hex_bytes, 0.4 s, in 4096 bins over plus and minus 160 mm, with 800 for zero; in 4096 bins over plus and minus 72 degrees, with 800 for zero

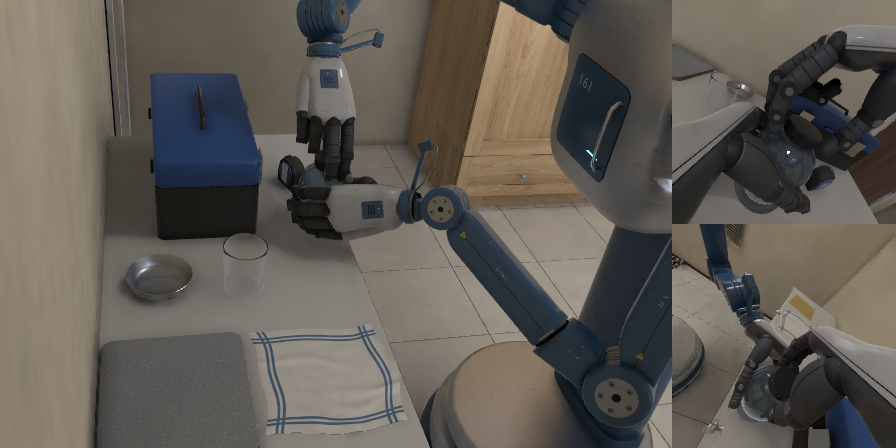R 67 706 1237, 1 100 1, 14 1 -99, 72, tips 22 20 177, 34 113 178, 9 113 178, -14 57 94, -31 55 85. L 54 784 1248, -48 38 79, 86 1 51, 105, tips 22 5 178, 29 -120 178, 5 -124 178, -18 -125 173, -39 -122 155. Camera 864, 6 57 82, 99 -11 0

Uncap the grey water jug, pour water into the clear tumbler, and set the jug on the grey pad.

8027E28008057F9A7D7858008008008008008008008008008008008008008008008028038047FF800800569800800800800800800800800800800800800800800800
